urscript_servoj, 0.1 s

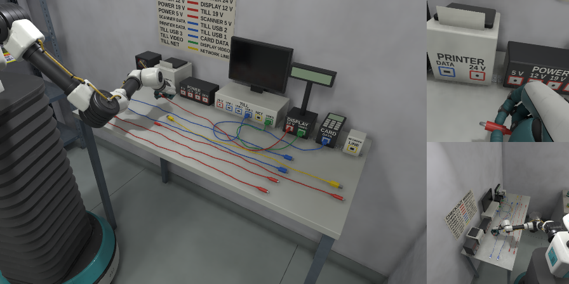R joints -6 44 97 35 -45 53, 469 -444 40, 27 38 -89, 82 -58 0, 1, tips 17 34 106, 19 56 108, 7 45 63, -10 42 56, -22 41 51. Torso joints 433. Base. Camera -706 -919 695, 79 15 -59, 21 -98 3
servoj([-0.1018, 0.7617, 1.6984, 0.6041, -0.7859, 0.9305])
rq_move(253)
set_thumb([0.017, 0.034, 0.106])
set_index([0.019, 0.056, 0.108])
set_middle([0.007, 0.045, 0.063])
set_ring([-0.010, 0.042, 0.056])
set_little([-0.022, 0.041, 0.051])
set_torso([0.433])
set_base([0.000, 0.000, 0.0000])

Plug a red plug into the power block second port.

servoj([-0.1081, 0.7349, 1.7273, 0.4143, -0.8446, 1.1692])
rq_move(255)
set_thumb([0.018, 0.044, 0.102])
set_index([0.020, 0.046, 0.103])
set_middle([0.007, 0.045, 0.062])
set_ring([-0.010, 0.043, 0.056])
set_little([-0.021, 0.042, 0.051])
